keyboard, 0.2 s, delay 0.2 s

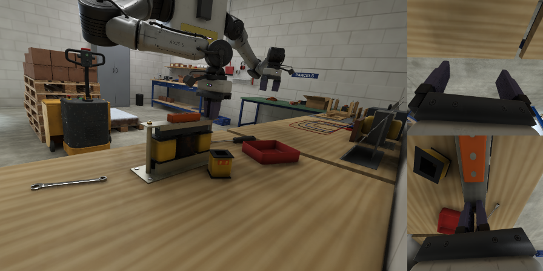R 35 106 628, 0 100 0, -81 0 58, 9. L 362 24 1137, 0 100 0, -81 0 -58, 94. Base. Camera 252, 3 27 96, 100 -10 0

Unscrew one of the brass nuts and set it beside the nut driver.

R> q25 x9
